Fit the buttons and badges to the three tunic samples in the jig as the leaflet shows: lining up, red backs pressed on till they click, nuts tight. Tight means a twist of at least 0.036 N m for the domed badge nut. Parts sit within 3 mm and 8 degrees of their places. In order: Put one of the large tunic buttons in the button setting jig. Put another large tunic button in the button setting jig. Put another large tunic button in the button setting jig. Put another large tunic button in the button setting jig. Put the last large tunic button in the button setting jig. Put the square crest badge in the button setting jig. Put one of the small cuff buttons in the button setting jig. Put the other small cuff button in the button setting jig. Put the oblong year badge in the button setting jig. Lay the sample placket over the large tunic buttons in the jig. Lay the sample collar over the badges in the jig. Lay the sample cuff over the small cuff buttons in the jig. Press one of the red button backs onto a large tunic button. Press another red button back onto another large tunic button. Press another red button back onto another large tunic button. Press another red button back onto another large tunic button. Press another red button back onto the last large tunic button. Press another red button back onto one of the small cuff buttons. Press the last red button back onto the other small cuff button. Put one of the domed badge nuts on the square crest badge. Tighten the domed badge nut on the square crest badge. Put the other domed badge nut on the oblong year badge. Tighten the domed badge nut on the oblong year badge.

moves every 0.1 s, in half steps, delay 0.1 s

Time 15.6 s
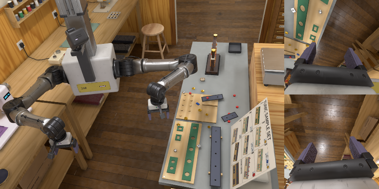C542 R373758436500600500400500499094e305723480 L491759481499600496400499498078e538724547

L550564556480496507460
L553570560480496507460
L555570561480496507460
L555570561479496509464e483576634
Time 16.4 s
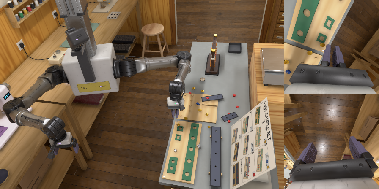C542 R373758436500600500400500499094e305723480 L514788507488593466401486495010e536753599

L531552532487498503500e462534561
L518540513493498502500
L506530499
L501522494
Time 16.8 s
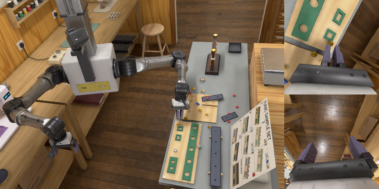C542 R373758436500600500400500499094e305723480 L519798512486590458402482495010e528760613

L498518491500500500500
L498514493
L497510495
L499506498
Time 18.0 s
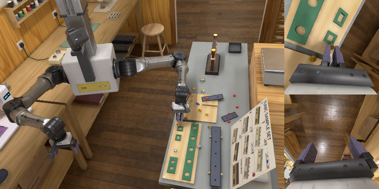C542 R373758436500600500400500499094e305723480 L519802510486590458402483495010e529759611

L496514491502500499500
L497522489e506506485
L497522489e504506491
L496518493
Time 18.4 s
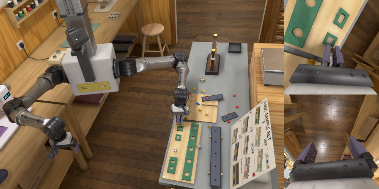C542 R373758436500600500400500499094e305723480 L518806508487590459401484495010e531759609

L499512496
L501506496500500500489
hold
hold
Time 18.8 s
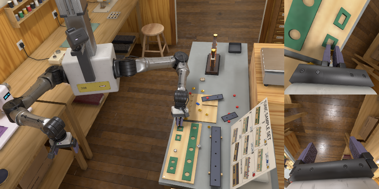C542 R373758436500600500400500499094e305723480 L518808507487590459401484495010e531759607

hold
hold
hold
hold
hold
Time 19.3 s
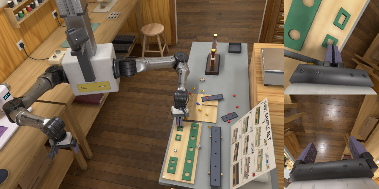C542 R373758436500600500400500499094e305723480 L518808507487590459401484495003e531759607

L500498502
L502488507
L505474512
L511460515502500499500
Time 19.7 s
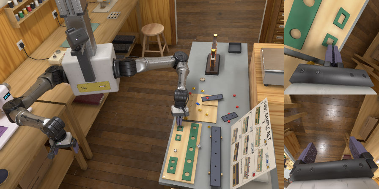C542 R373758436500600500400500499094e305723480 L518806508487590459401484495003e531759608

L521454514507500498500e499494504
L546470491522500493500e524476461
L568490465536500488500e545454408
L583498448545500486500e550440381
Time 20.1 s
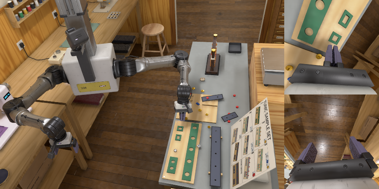C542 R373759437500600500400500499094e305723480 L525799509490595469401488493003e532757607

L583504446547500487500e541436376
L563514462536500488500e524454401
L536522480521500491500
L516526494509500496500
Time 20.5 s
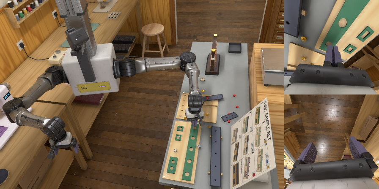C542 R373758436500600500400500499094e305722480 L541801499499600497400498492003e541745583

L504526499
L502522499
L500516500
L500508500
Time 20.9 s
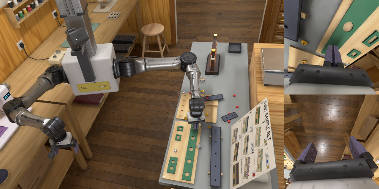C542 R373758436500600500400500499094e305723480 L542806498499600500400499492003e541743578

L500504500
hold
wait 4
L498500500
L496502499
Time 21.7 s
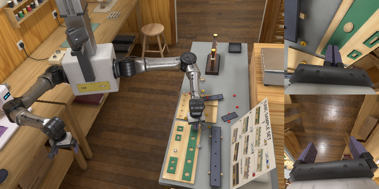C542 R373758436500600500400500499094e305723480 L542807498499600500400499492003e541743578

L498506500
L500510500
L500512500
L500512500
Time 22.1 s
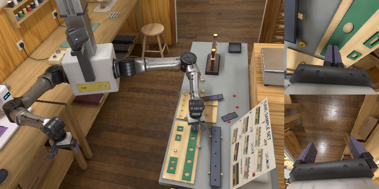C542 R373758436500600500400500499094e305723480 L542808498499600500400499492003e542743578

L500510500
L500508500
hold
L500504500
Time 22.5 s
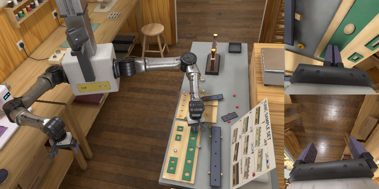C542 R373758436500600500400500499094e305723480 L542810498499600500400499492003e542742577

hold
hold
L500504500500500500510
L500504500500500500507
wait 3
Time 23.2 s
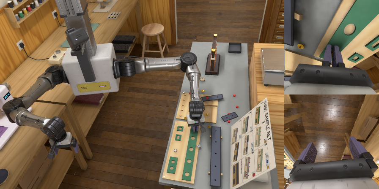C542 R373758436500600500400500499094e305723480 L542810498499600501400499492011e542742577

hold
L500494500
L500482500
L499466504
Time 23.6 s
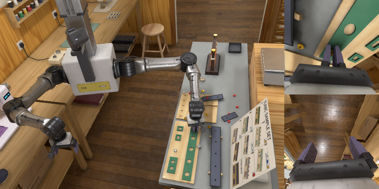C542 R373758436500600500400500499094e305723480 L542810498499600500400499492010e542742577

L496454509
L485460527
L472478555
L462496577
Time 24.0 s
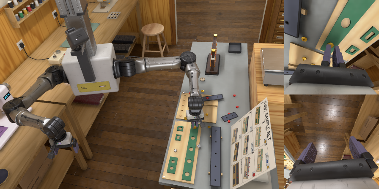C542 R373758436500600500400500499094e305723480 L540802501499600500400499492010e541744582

L459504583500500500500
L465508566
L480510540
L492510517
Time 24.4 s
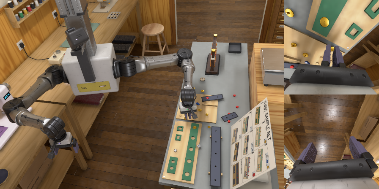C542 R373758436500600500400500499094e305723480 L532802517500600500400500492010e537747598

L497510503
L498510500
L500508500
hold
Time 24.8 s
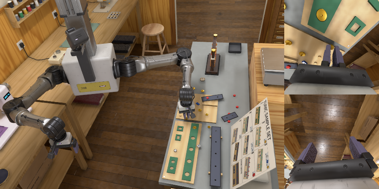C542 R373758436500600500400500499094e305723480 L531804519500600500400500492010e537748600

hold
L500500500
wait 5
L500504500
L502508499
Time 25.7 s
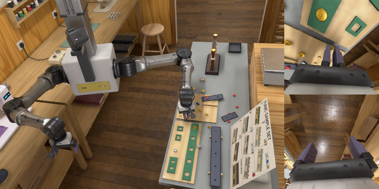C542 R373758436500600500400500499094e305723480 L531804519500600500400500492010e537748600

L502516499
L500524500
L500526502
L500522500e500506498
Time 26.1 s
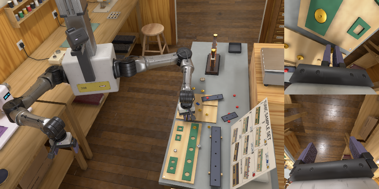C542 R373758436500600500400500499094e305723480 L531809519500600500400500492010e537747599

L500514500
L500506500
hold
L500502500500500498490
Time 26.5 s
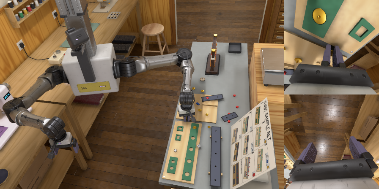C542 R373758436500600500400500499094e305723480 L531811519500600500400500492010e537748599

hold
hold
hold
hold
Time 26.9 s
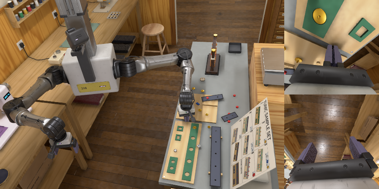C542 R373758436500600500400500499094e305723480 L531811519500600500400500492003e537748599

hold
L500496500
L500482500
L500462500
L500444498
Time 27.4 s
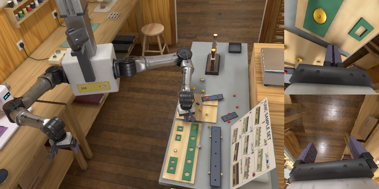C542 R373758436500600500400500499094e305723480 L531809519500600500400500492003e537748599

L502448484
L505470464e511496466
L507488438e517492438
L511496412e522480413
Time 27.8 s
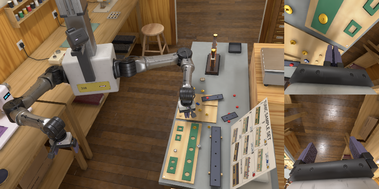C542 R373758436500600500400500499094e305723480 L532800516500600500400500492003e538747597

L514500394
L515500388
L513502396
L511506412
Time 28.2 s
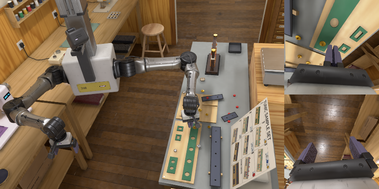C542 R373758436500600500400500499094e305723480 L535799494500600501400500492003e542740574

L509512436
L505518462
L502524484
L501526496
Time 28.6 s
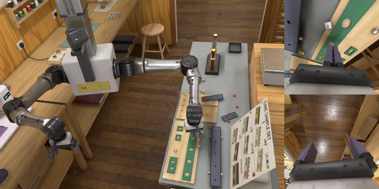C542 R373758436500600500400500499094e305723480 L536802479500600501400500492003e541736559

L500522500
L501516502
L502510500
L500506500
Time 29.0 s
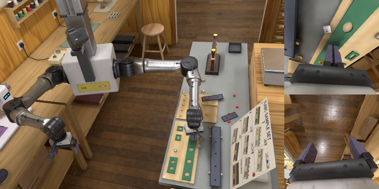C542 R373758436500600500400500499094e305723480 L536806479500600500400500492003e541737557

hold
hold
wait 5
L500502502
L500506502
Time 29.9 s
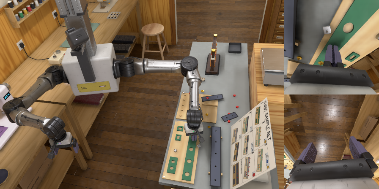C542 R373758436500600500400500499094e305723480 L536807479500600500400500492003e541737557

L500510500
L500512500
L500512500
L500510500
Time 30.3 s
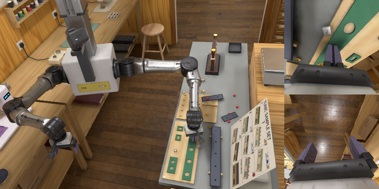C542 R373758436500600500400500499094e305723480 L536809479500600500400500492003e541737556

L500506500
L500504500
hold
hold
L500504500500500500510
L500504500500500500508
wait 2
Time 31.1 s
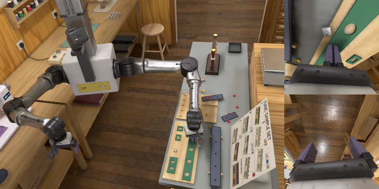C542 R373758436500600500400500499094e305723480 L536810479500600501400500492003e541737556

hold
hold
L500498500
L500486500
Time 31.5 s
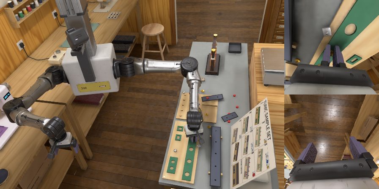C542 R373758436500600500400500499094e305723480 L537810479500600501400500492011e541737556

L500468502
L501452504
L506456516
L512476534
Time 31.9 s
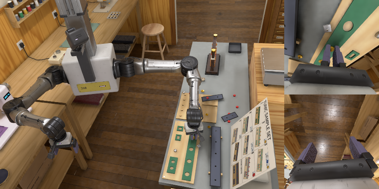C542 R373758436500600500400500499094e305723480 L537804480500600500400500492011e541737558

L519492556
L525500580
L532502594e495532602
L535502599e490536607
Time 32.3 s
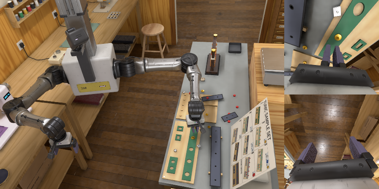C542 R373758436500600500400500499094e305723480 L541801491500600500400500492011e542739571

L533500599e483536601
L533500601e478528600
L533500599e473524592
L534502597e470518587
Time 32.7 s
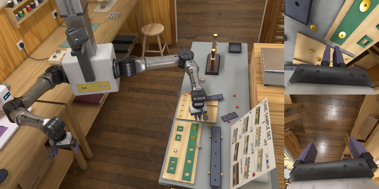C542 R373758436500600500400500499094e305723480 L548801513500600500400500492011e539747594

L531502584e469516575
L523504565
L514506543
L509510523500500500500
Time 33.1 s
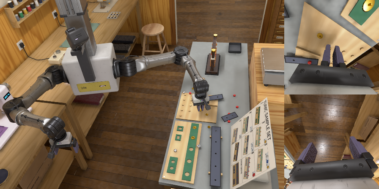C542 R373758436500600500400500499094e305722480 L554801532500600500400500492011e532750610

L504510509
L501510502
L500508498
L499506498
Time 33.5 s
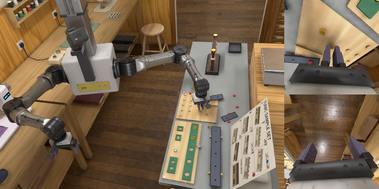C542 R373758436500600500400500499094e305722480 L556803535500600500400500492011e531750612

L500504500
hold
L500502500
hold
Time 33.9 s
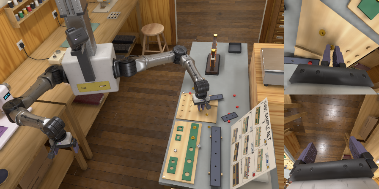C542 R373758436500600500400500499094e305722480 L556804535500600500400500492011e531750612

hold
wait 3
L500502500
L500506502
L500516502
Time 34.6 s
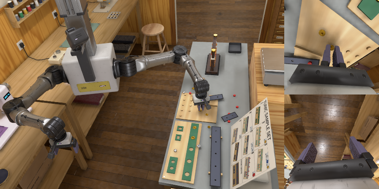C542 R373758436500600500400500499094e305722480 L556805535500600500400500492011e531750612

L500524500
L500526500e500506498
L500522500e501508496
L500512500e500504498
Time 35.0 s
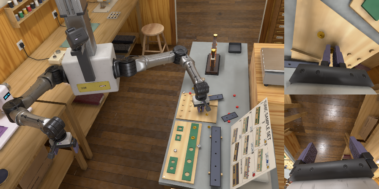C542 R373758436500600500400500499094e305723480 L555809535500600500400500492011e531751612

L500506500500500500489e500500500
Le500500500
hold
hold
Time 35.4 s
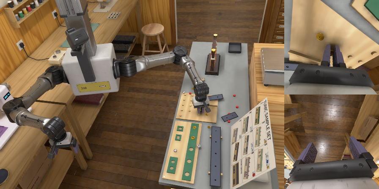C542 R373758436500600500400500499094e305723480 L555811535500600500400500492011e531751612

hold
hold
L500500500
L500488500
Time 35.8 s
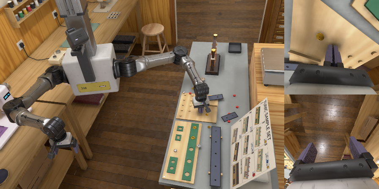C542 R373758436500600500400500499094e305723480 L556811535500600500400500492002e531751612

L500472500
L500452498
L498442493e500500498
L492458475
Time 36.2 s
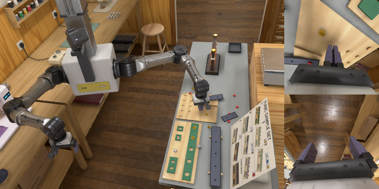C542 R373758436500600500400500499094e305723480 L555803534500600500400500492002e531750612

L485482453
L477494426
L470498406
L466500395e532484405
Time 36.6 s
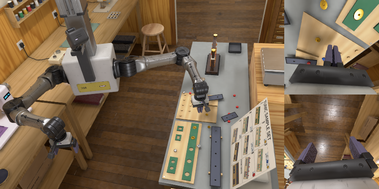C542 R373758436500600500400500499094e305723480 L551799522500600500400500492002e535748605

L465500392
L465498390
L465500392
L465500392
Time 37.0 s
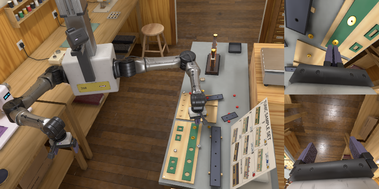C542 R373758436500600500400500499094e305723480 L544799499500600501400500492002e541743582

L465500390
L465500390
L466500395
L469502408e477476402
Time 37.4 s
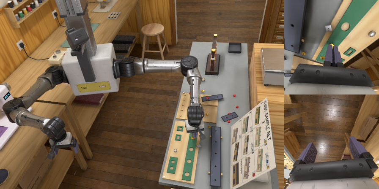C542 R373758436500600500400500499094e305723480 L536799475500600501400500492002e541736557

L474506423e477478418
L485512451
L494522476
L498524491
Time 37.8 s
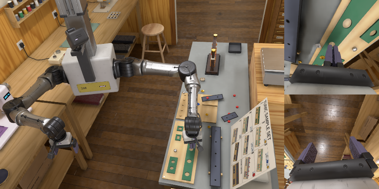C542 R373758436500600500400500499094e305723480 L532801460500600500400500492002e536732539

L498524500
L500518500
L500514500
L500508500
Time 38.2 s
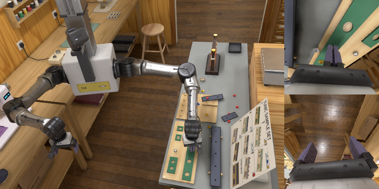C542 R373758436500600500400500499094e305723480 L531806460500600500400500492002e536733537

L500504500
hold
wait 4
L500500502
L500502502
